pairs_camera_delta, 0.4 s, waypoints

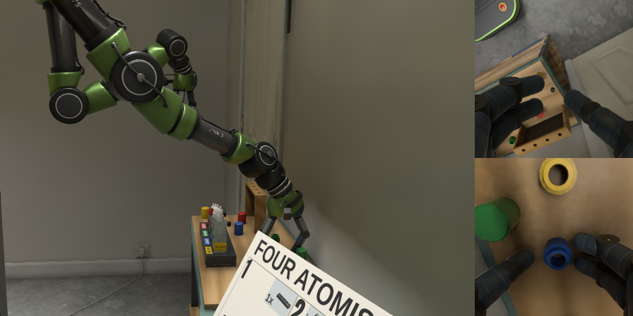R 114 226 1095, -2 98 17, -100 -1 -6, 34, tips 0 -26 145, 12 25 146, -12 25 146. L -169 -129 1418, -2 99 17, 44 -14 89, 17, tips 0 18 145, 12 -17 147, -12 -16 146. Base. Camera 1251, 3 -99 -16

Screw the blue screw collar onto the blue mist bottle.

R: position x=+0 y=+0 z=+0 grip=-9 thumb thumb_x=+0 thumb_y=+7 thumb_z=-1 index index_x=+0 index_y=-5 index_z=-1 middle middle_x=+0 middle_y=-5 middle_z=-1 | L: position x=+0 y=+0 z=+0 grip=+1 thumb thumb_x=+0 thumb_y=-1 thumb_z=+0 index index_x=+0 index_y=+0 index_z=+0 middle middle_x=+0 middle_y=+0 middle_z=+0 | base forward=+0 left=+0 turn_left=+0.0
